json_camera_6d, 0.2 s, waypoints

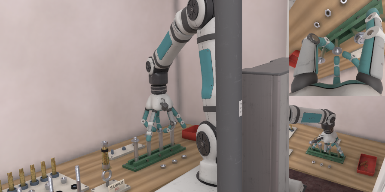R 62 134 1398, 5 98 20, -71 -10 70, 31, tips 0 -24 133, 99 -32 140, 14 19 133, -14 19 133, -99 -32 140. Camera 1337, -5 -98 -20
{"arm": {"position": [0.062, 0.134, 1.398], "rotation": [-0.701, 0.179, -0.690, -0.711, -0.104, 0.695], "gripper": 0.031, "thumb": [0.000, -0.024, 0.133], "index": [0.099, -0.032, 0.140], "middle": [0.014, 0.019, 0.133], "ring": [-0.014, 0.019, 0.133], "little": [-0.099, -0.032, 0.140]}}

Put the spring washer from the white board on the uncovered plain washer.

{"arm": {"position": [0.062, 0.134, 1.398], "rotation": [-0.701, 0.179, -0.690, -0.711, -0.104, 0.695], "gripper": 0.038, "thumb": [0.000, -0.027, 0.133], "index": [0.111, -0.036, 0.131], "middle": [0.016, 0.022, 0.133], "ring": [-0.016, 0.022, 0.133], "little": [-0.107, -0.035, 0.133]}}
